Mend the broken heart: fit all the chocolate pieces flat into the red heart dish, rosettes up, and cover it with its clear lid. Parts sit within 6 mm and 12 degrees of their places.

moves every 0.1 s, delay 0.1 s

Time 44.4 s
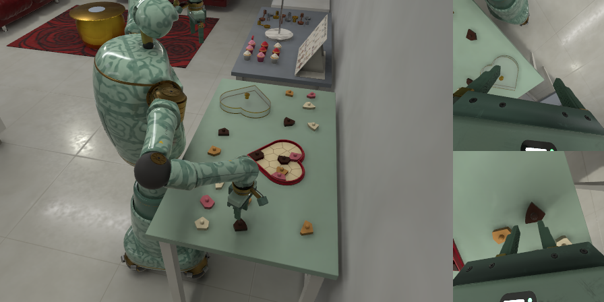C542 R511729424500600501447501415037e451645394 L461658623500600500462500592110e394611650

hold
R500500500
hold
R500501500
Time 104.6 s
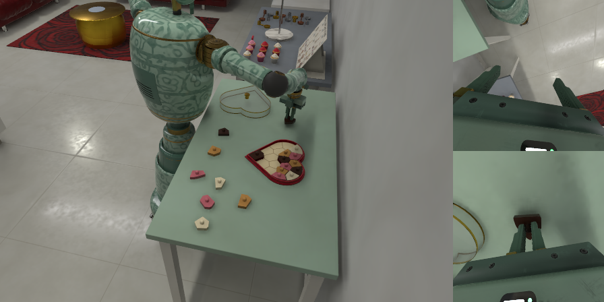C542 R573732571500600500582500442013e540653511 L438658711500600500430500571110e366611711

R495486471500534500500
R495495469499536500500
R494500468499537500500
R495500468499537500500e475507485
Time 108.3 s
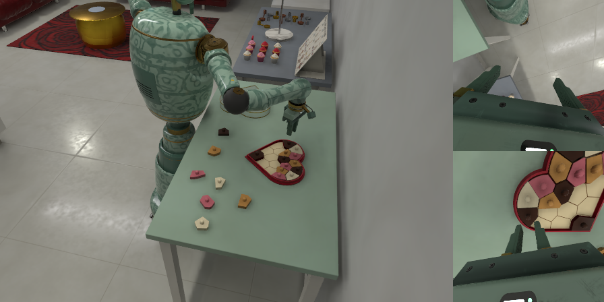C542 R567720528500600500434500425024e505658492 L438658711500600500430500571110e366611711

R500498500
hold
hold
hold
B498501493
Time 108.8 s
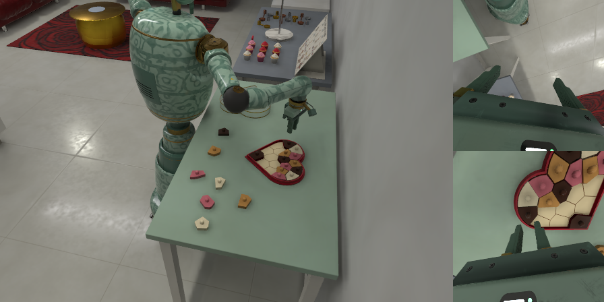C542 R567718528500600500434500425024e505657492 L438658711500600500430500571110e366611711

B494504481
B491507468
B487509457
B484511446
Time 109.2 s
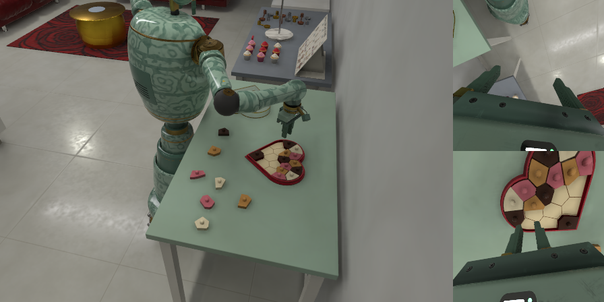C542 R559718518500600500429500429024e497657487 L442658709500600500435500576110e369611713

B482513437
B480514430
B479515426
B478516424
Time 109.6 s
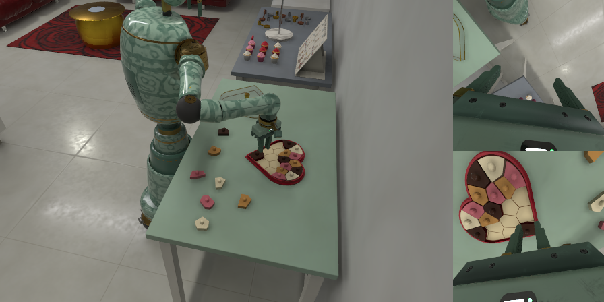C542 R531718494500600500417500445024e466657476 L454658704500600500451500587110e382611722

B478516425
B479515428
B481514434
B484512442
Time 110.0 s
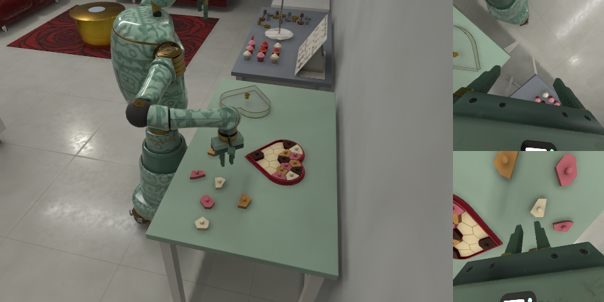C542 R494718474500600500407500464024e426657470 L464658695500600500471500596110e399611728

B486510452
B489507464
B493504477
hold
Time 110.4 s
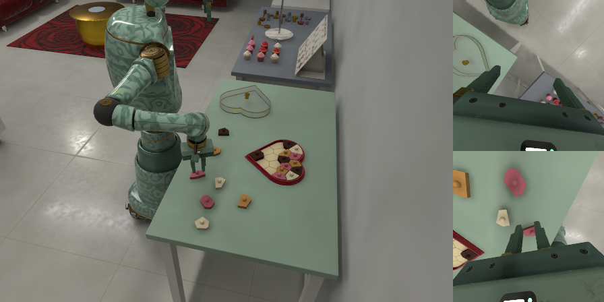C542 R470718466500600500403500477024e400657472 L470658689500600500483500599110e411611731

hold
hold
hold
hold
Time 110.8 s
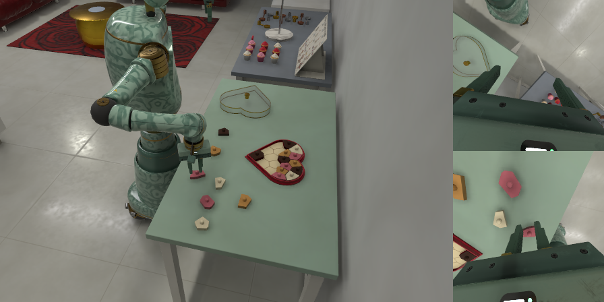C542 R469718465500600500403500477024e397657472 L471658689500600500484500599110e412611731

hold
hold
R504500506500497500500
R508501514500493500513
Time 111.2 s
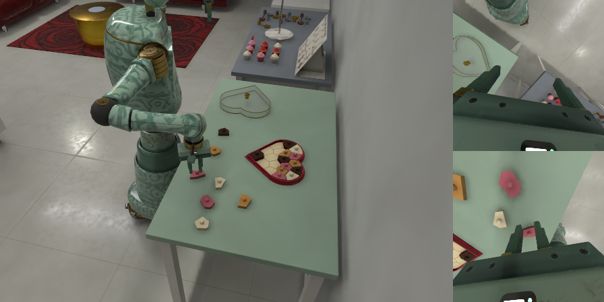C542 R469718465500600500403500477024e397657472 L471658689500600500484500599110e412611731

R515503527500487500500
R521505539500482500500
R523506547500478500500e528501491
R523506550501476500500e534503492
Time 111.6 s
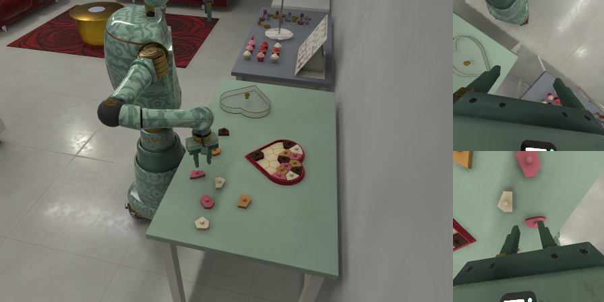C542 R475720476499600500408499460037e404656470 L471658689500600500484500599110e412611731

R522505552501476500500
R520506553501477500500
R519506554501476499500
R517506554501476499500
